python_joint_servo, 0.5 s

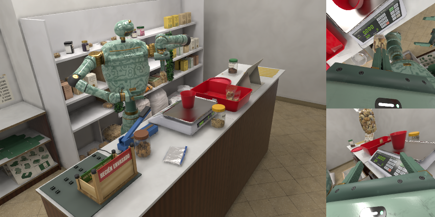R joints 76 44 -113 107 31 33 16, 388 -2 207, 10 99 -4, 100 -10 1, 100. L joints 114 45 -90 112 154 -123 95, 379 189 370, 0 1 -100, -28 -96 -1, 2. Torso joints 529. Base. Camera 2082 -474 942, -84 32 -44, 38 92 -5
right.servo_j([1.332, 0.762, -1.970, 1.871, 0.540, 0.572, 0.280])
right.gripper.move(0.100)
left.servo_j([1.996, 0.782, -1.577, 1.953, 2.684, -2.145, 1.661])
left.gripper.move(0.002)
torso.move(0.529)
base.move(0.000, 0.000, 0.000)

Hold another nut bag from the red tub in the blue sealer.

right.servo_j([1.332, 0.761, -1.969, 1.873, 0.542, 0.568, 0.280])
left.servo_j([2.003, 0.482, -1.590, 1.824, 2.636, -2.017, 1.880])
left.gripper.move(0.000)
